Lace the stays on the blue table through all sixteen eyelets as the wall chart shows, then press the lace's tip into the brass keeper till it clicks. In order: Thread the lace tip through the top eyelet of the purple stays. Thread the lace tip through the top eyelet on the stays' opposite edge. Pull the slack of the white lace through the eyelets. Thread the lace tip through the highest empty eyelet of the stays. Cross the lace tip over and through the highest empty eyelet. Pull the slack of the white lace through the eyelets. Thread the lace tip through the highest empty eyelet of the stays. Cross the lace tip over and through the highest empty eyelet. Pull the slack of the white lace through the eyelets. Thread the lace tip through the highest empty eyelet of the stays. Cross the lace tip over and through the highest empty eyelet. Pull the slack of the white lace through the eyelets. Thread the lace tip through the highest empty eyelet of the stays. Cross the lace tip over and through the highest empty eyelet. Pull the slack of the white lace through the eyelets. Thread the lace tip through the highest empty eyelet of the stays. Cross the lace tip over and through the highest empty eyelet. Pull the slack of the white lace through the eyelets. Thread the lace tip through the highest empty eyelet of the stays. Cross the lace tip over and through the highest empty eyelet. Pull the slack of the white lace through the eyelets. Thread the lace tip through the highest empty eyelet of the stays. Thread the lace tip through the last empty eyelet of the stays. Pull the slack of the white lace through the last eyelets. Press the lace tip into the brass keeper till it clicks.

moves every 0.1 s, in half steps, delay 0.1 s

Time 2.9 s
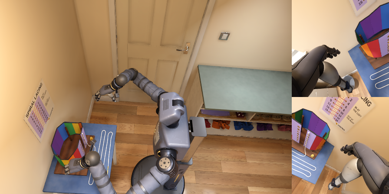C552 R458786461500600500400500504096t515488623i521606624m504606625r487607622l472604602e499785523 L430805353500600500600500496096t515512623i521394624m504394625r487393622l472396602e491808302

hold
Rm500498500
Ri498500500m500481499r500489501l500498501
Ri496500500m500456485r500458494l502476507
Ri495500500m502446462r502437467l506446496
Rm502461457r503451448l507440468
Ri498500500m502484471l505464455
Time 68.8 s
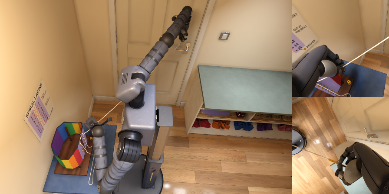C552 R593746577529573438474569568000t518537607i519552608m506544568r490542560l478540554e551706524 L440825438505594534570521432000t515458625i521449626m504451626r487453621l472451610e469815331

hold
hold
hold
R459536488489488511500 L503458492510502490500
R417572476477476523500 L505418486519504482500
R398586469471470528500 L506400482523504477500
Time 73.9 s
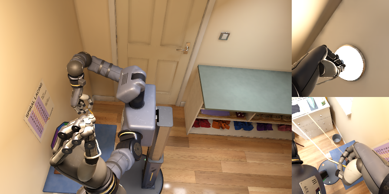C552 R449719395558581493434541437000t518537607i519552608m507544565r490542558l478541552e427718483 L487570284536409520593533483000t514455624i522450625m504451626r487453621l472451610e470697292

R506446444497494500500e519444449 L526464467520518503500
R502480481
L498498503501502498500
Rt500503498i501496497
Ri501497498m500500501r500500501l501500501 L495498506
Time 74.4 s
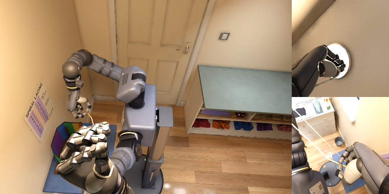C552 R450710384558581494437540434000t518537607i519552608m507544565r490542558l478541552e431704472 L492564277538408504590536476000t514455624i522450625m504451626r487453621l472451610e475689296

Rm500500502l501499502
Rr500499502
R504500498m500500502 L505500496
R504500498 L504500498
L502498501
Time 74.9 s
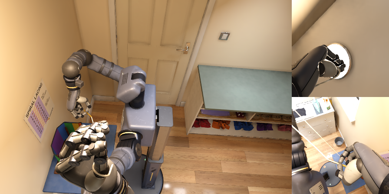C552 R450710385558581494437540434000t518537606i520552608m507544567r490541560l479540554e431704473 L492564277538408504590536476000t514455624i522450625m504451626r487453621l472451610e475689296

R499498502
hold
hold
hold
hold
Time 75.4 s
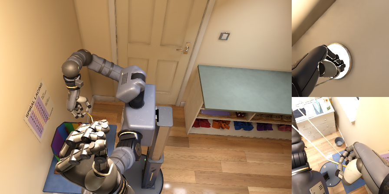C552 R450710385558581494437540434000t518537606i520552608m507544568r490541560l479540554e431704473 L492563277538408505590536476000t514455624i522450625m504451626r487453621l472451610e475689296

hold
hold
hold
hold
L501496498
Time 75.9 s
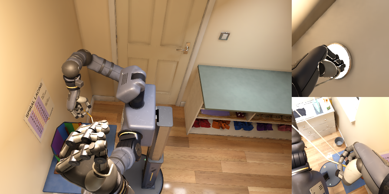C552 R450710385558581494437540434000t518537606i520552608m507544568r490541560l479540554e431704473 L492563277538408505590536476000t514455624i522450625m504451626r487453621l472451610e475689296

L504492495
L505490496
L505490496
L504488495
L504488495
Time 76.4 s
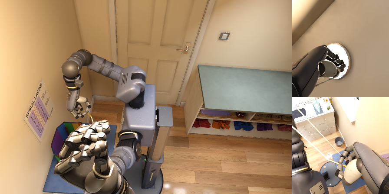C552 R450710385558581494437540434000t518537606i520552608m507544568r490541560l479540554e431704473 L492561276538408505590536476000t514455624i522450625m504451626r487453621l472451610e477686297

L505488496
L504490495
L505490494
L504490495
L504490495
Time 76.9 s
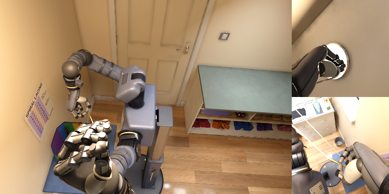C552 R450710385558581494437540434000t518537606i520552608m507544568r490541560l479540554e431704473 L493559274538408505590536476000t514455624i522450625m504451626r487453621l472451610e480683300

L504488495
L504488495
L504490495
L505490494
L504490495
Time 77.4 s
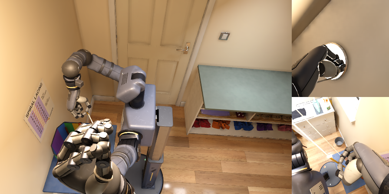C552 R450710385558581494437540434000t518537606i520552608m507544568r490541560l479540554e431704472 L494556273538408505590536477000t513455624i522450625m504451626r487453621l472451610e484679302

hold
hold
Ri500496497 L500498500
Rt500504499m500500499r500501499
Ri501495497m500500498l500501499
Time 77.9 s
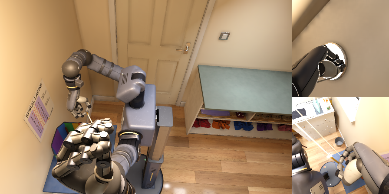C552 R450710384558581494437540434000t518537606i519552608m507544568r490541560l479540554e431704472 L494555272539408504590537477000t513455624i522450625m504451626r487453621l472451610e487677304

Rm500500498r500501498 L503500500
Rm500500498l500501498
R496514505499498502500 L497514508496498502500
R487536510498492506500 L487536520491494505500
R476554514497488508500 L474556530484492508500
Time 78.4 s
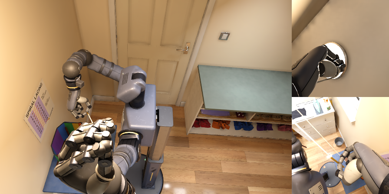C552 R450712385557582494437539433000t518537606i520552608m507544565r490542558l478541552e431705473 L494557274540409506590538477000t513455624i522450625m504451626r487453621l472451610e485679303

R469560517497486508500 L466566537480492510500
R467572520495482509500t499503499i500497498m500500501l500500501 L463582547476488514500
R466584521493478512500m500500502r500499501l500499502 L465598559471486518500
R466590521495476514500r500499502 L465606564470484520500e432604467
R464590523495476514500t500502499m500500502 L464606566470484520500
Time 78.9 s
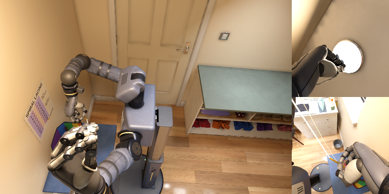C552 R441731390550587499446531422000t517537606i519552608m507544566r490542559l478541553e426719480 L486578286549417527587544478000t514455624i522450625m504451626r487453621l472451610e464699293

R464592523495476514500 L464606566468484521500
R464592523495478514500e499568534 L463608565468484521500
R464592523495478514500e503564535 L461606566470484520500
R464592523495476514500e504562534 L461604566470484520500
R464592523495476514500 L464602566468484521500
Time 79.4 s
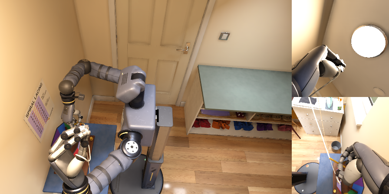C552 R431756396539592505461521410000t517537606i519552608m507544568r490541560l478540554e425737488 L476607304555437554582552477000t514455624i522450625m504451626r487453621l472451610e449724291

R464592523495476514500 L465602564468484521500
R464590523495476514500t501503499i501496498 L465602564470484520500
R464592523495476514500m500500499 L464602563470486520500
R463592525495478514500t500504498i501495497r499501499l501500499 L464602563470486520500
R463592525495478514500m500500498 L464602566470484520500
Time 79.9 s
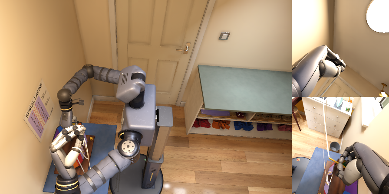C552 R421781402526596507480513403000t518537607i519552608m507544567r490541560l478540554e428754495 L466635322555464576576560473000t514455624i522450625m504451626r487453621l472451610e439742298

R463592525495476514500r500501498l500501499 L466602567470484520500
R467586523495478514500m500500498l500501499 L467600565470486520500
R482554514497486510500e511520511 L467600563468486518500
R494518505 L467602563468484518500
L468602561468486515500
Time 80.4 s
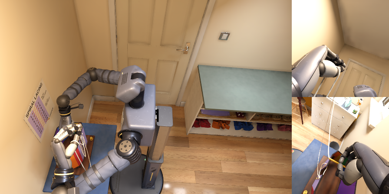C552 R413800407514599507496508400000t517537607i519552608m507544565r490543558l478541552e433766500 L456664340547496588569564467000t514455624i522450625m504451626r487453621l472451610e435758306

Ri501496498 L470598555467486510500e506548515
Rt500503499i500497498m500500502r500499501l500499501 L472596549463488499500e514540501
Rr500499502 L474596543460488489500e527534485
Rm499500502l501499502 L476594537458488483500e532528475
Ri501497498m499500502 L479594534456488478500e534522473
